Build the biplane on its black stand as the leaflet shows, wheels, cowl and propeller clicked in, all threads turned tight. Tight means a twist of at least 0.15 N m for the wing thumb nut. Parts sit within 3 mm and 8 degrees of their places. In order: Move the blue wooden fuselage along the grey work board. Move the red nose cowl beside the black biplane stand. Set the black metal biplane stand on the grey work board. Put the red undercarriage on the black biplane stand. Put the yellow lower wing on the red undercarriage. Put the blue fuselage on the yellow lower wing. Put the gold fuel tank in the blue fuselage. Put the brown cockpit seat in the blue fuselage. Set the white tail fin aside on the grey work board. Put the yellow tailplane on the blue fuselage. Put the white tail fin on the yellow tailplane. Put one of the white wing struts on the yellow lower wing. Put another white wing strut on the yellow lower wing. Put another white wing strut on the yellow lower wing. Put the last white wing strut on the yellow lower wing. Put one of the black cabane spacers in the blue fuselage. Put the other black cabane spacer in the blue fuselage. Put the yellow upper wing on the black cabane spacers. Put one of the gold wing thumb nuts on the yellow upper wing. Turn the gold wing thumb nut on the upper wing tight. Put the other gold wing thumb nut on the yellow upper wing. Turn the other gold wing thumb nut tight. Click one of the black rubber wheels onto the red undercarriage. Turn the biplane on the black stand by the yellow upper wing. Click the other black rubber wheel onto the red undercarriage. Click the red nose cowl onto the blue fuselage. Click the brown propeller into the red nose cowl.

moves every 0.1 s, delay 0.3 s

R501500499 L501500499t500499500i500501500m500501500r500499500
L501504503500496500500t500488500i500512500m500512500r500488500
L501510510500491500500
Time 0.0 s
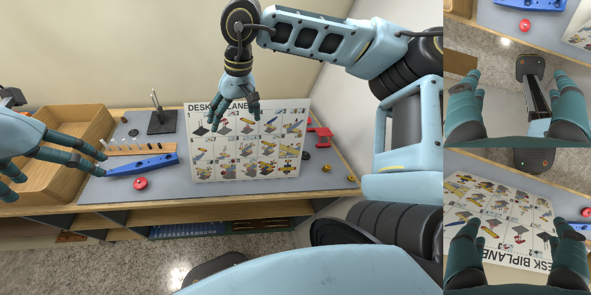C551 R509572335500600500406500465112t519434631i519566631m481566631r481434631e581529312 L426561284500600500594500535112t519566631i519434631m481434631r481566631e382520224 E479550

R500499499 L501520521500482500500t500489500i500511500m500511500r500489500
L501529531500474500500t500489500i500511500m500511500r500489500
L501535538501468500500t500489500i500511500m500511500r500489500
L501538541501466500500t500489500i500511500m500511500r500489500
L502538542501465500500t500496500i500510500m500511500r500489500e514500535
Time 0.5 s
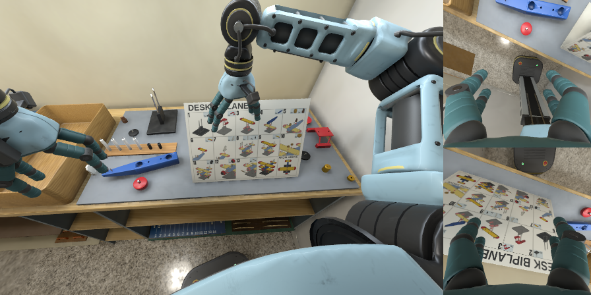C551 R509572336500600500406500465112t519434631i519566631m481566631r481434631e581529313 L426566289500600499588500548091t519553631i519446631m481446631r481554631e382520226 E479550

L502538541501465501500t500496500i500504500m500504500r500496500e516501536
L502538541501465501500t500496500i500504500m500504500r500496500e517503536
L501539541501465501500t500495499i500506499m500506499r500494499
L501539542502465500500t500485498i500524496m500524496r500476496
L501539542502465500500t500493499i500509499m500509499r500491499
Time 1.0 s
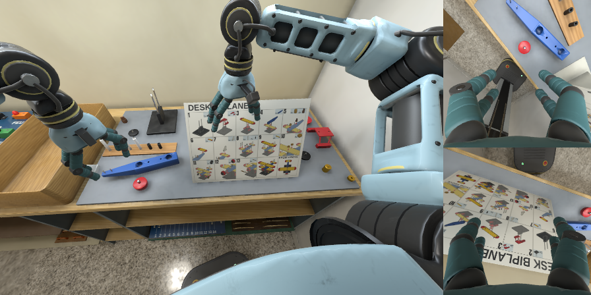C551 R509572335500600500406500465112t519434631i519566631m481566631r481434631e581529312 L427584309500600499548501588065t519540631i519459632m481460632r481541631e389521244 E479550

L501538542502465500500t500503500i500495500m500495500r500505500
L501538541501465500500t500508501
L501538538501467501500i500491501m500491501r500509501
L502538533502471501500
L501535524502479501500
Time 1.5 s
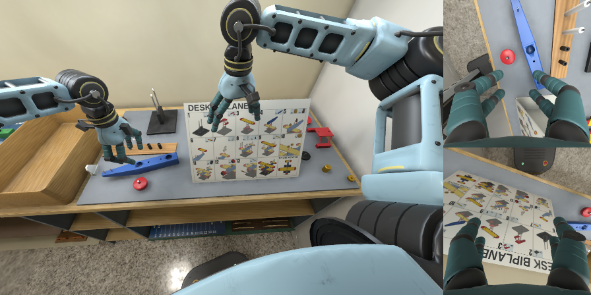C551 R509572335500600500406500465112t519434631i519566631m481566631r481434631e581529312 L427602328500600499497501600054t519536631i519466631m481466631r481534631e398528260 E479550

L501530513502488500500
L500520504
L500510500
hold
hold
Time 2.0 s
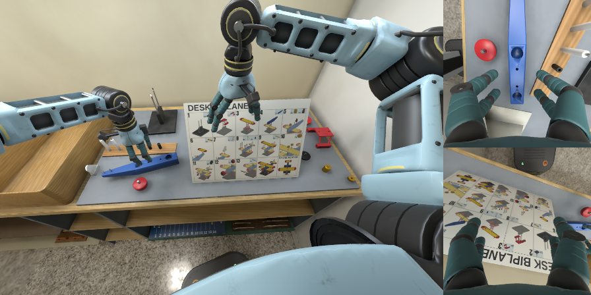C551 R509572335500600500406500465112t519434631i519566631m481566631r481434631e581529312 L428616338500600499469501595060t519538631i519462631m481462631r481538631e405537268 E479550

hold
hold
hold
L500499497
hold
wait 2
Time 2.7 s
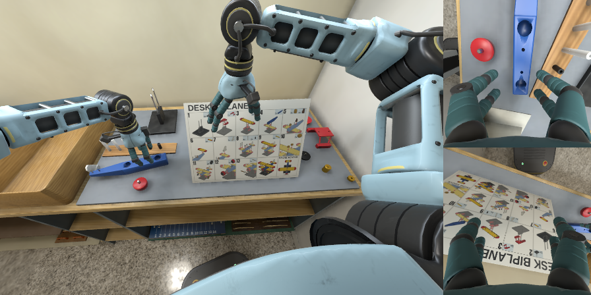C551 R509572335500600500406500465112t519434631i519566631m481566631r481434631e581529312 L428617338500600500468500595060t519538631i519462631m481462631r481538631e405537269 E479550

L498498499
L489494499500501500500
L479491498500502500500
L470491497500502500500
L467495497500502500500
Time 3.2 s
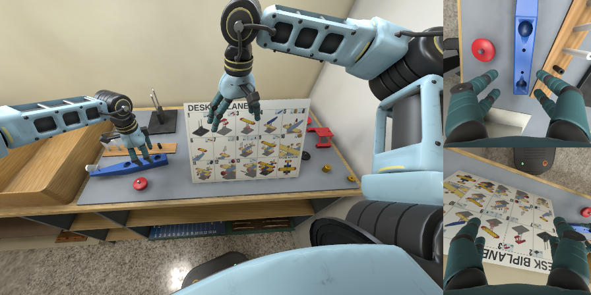C551 R509572335500600500406500465112t519434631i519566631m481566631r481434631e581529312 L427617338500600500469500595060t519538631i519462631m481462631r481538631e404537268 E479550

L475504497
L487511498
L496510499
R501500499
hold
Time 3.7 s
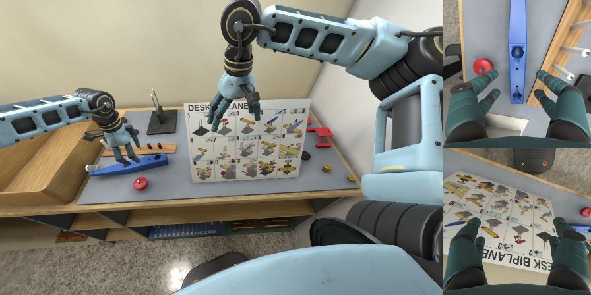C551 R509572335500600500406500465112t519434631i519566631m481566631r481434631e581529312 L416616337500600500471500596060t519538631i519462631m481462631r481538631e401538266 E479550

L501500498500501500500
Le504498503
hold
L500499499
hold
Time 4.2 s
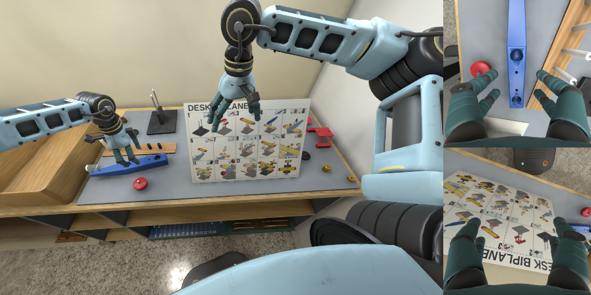C551 R509572335500600500406500465112t519434631i519566631m481566631r481434631e581529312 L416618337500600500472500596060t519538631i519462631m481462631r481538631e401538266 E479550

L500500499
L500508499
L500517499
L500527498500499500500
L501531498
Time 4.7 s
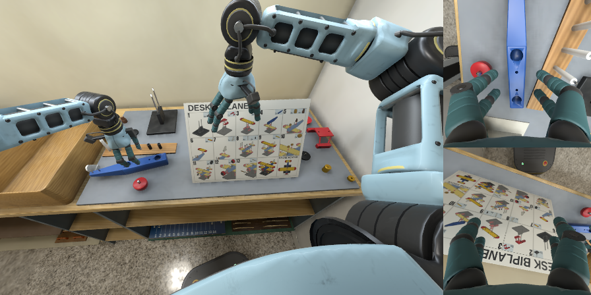C551 R509572335500600500406500465112t519434631i519566631m481566631r481434631e581529312 L416618337500600500472500596060t519538631i519462631m481462631r481538631e401538266 E479550

L501528498
L501520499
L500511499
hold
hold
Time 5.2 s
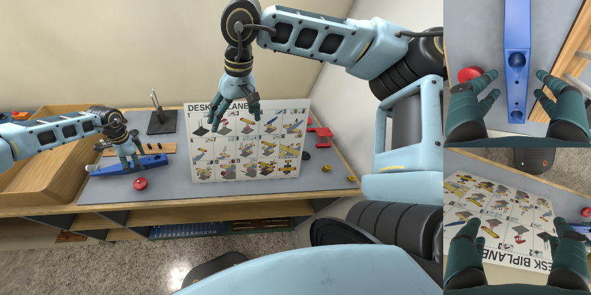C551 R509572335500600500406500465112t519434631i519566631m481566631r481434631e581529312 L416630337500600499471501596060t519538631i519462631m481462631r481538631e402544268 E479550

hold
Lt500494500i500506500m500506500r500494500
Lt500488500i500512500m500512500r500488500
Lt500488500i500512500m500512500r500488500
Lt500490500i500511500m500511500r500489500
Lt500491498i500514497m500514497r500486497
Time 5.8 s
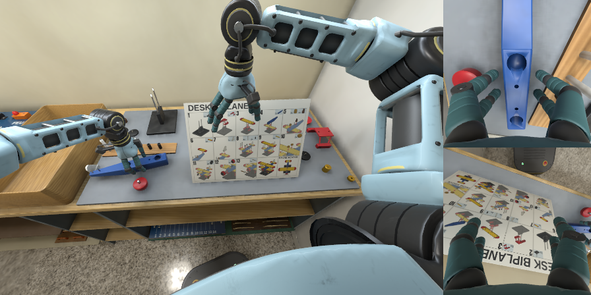C551 R509572335500600500406500465112t519434631i519566631m481566631r481434631e581529312 L416631337500600500471500596054t519535631i519464631m481465631r481535631e403545268 E479550

Lt500480492i500531487m500531487r500469487
Lt500469484i500545473m500545473r500455473
Lt500471486i500543475m500543475r500458475
Lt500472488i500543476r500459477
Lt500473488
hold
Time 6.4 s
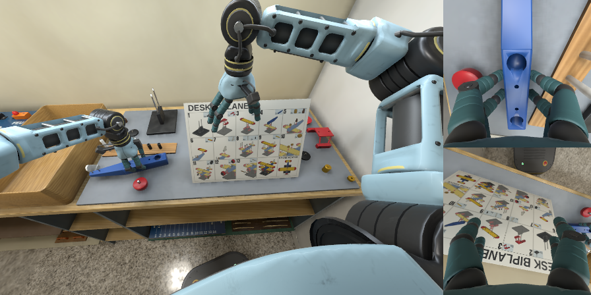C551 R509572335500600500406500465112t519434631i519566631m481566631r481434631e581529312 L416632337500600500471500596033t519524630i519475631m481475631r481524631e403545268 E479550

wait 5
L500487498
L497476496500498500500
L487471489500489500500e486487487
L476474482500479500500e478490479
L467481477500472500500
L464488475500470500500
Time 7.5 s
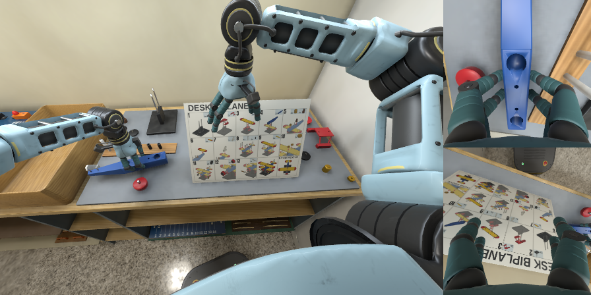C551 R509572335500600500406500465112t519434631i519566631m481566631r481434631e581529312 L415627337500600500470500595033t519524630i519475631m481475631r481524630e400542266 E479550

L464493475500469500500e477500475
L465496475500470500500
L470505478499474500500
L477514483499480500500
L487520490499488500500
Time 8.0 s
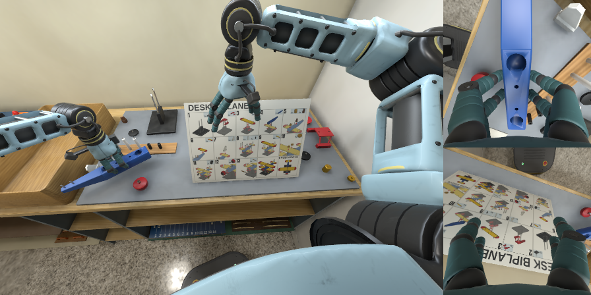C551 R509572335500600500406500465112t519434631i519566631m481566631r481434631e581529312 L401620328500600501433500574033t519524630i519475631m481475631r481524630e389539254 E479550

L494519495
L499513498e500511502
hold
hold
hold
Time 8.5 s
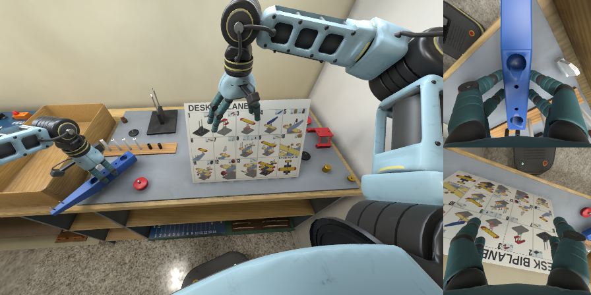C551 R509572335500600500406500465112t519434631i519566631m481566631r481434631e581529312 L393627322501600500418501557033t519524630i519475631m481475631r481524630e387543252 E479550

L501499498
hold
L501501499
L501504499
L501505499501501500500
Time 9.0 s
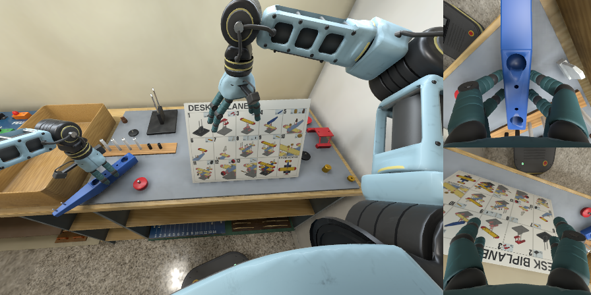C551 R509572335500600500406500465112t519434631i519566631m481566631r481434631e581529312 L393628322500600500418500557033t519524630i519475631m481475631r481524630e386544251 E479550

L501506499
L501505499
L501505499
L500503499
L500503499
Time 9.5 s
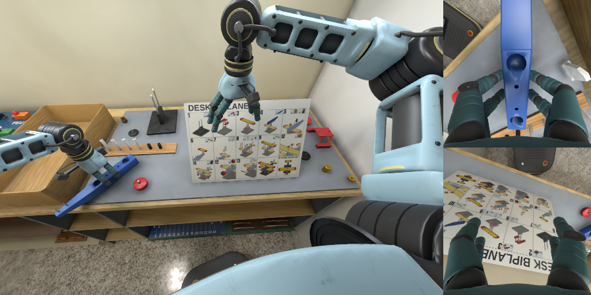C551 R509572335500600500406500465112t519434631i519566631m481566631r481434631e581529312 L393631322500600500418500558033t519524630i519475631m481475631r481524630e386545252 E479550

L501502499
L501502499
hold
hold
L500499499t500473489i500543475m500543475
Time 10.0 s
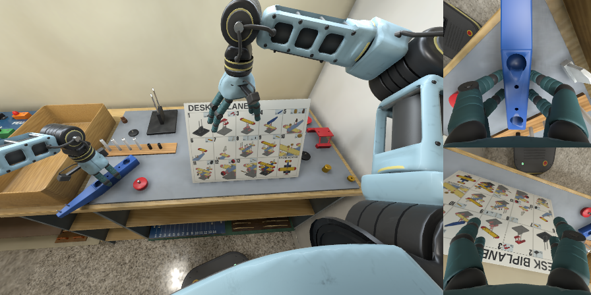C551 R509572335500600500406500465112t519434631i519566631m481566631r481434631e581529312 L393632323500600501418500558033t519524630i519475631m481475631r481524631e386545252 E479550

hold
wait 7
Lt500486496i500524491m500524491r500477492
Lt500501500i500501500m500500499r500499500
Lt500502500i500498500m500498500r500502500
Lt500504500i500496500m500496500r500504500
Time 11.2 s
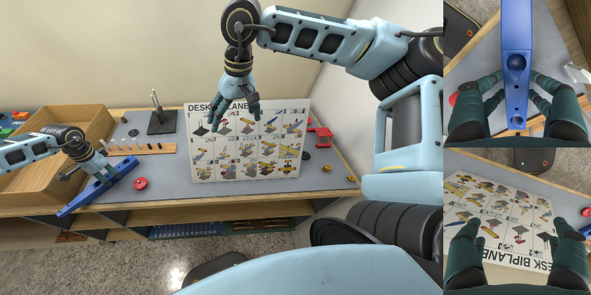C551 R509572335500600500406500465112t519434631i519566631m481566631r481434631e581529312 L393632322500600500418500558033t519524630i519475631m481475631r481524631e386545252 E479550

Lt500510500i500490500m500490500r500510500
Lt500513501i500488500m500488500r500513500
Lt500509501i500492500m500492500r500509500
Lt500503500
hold
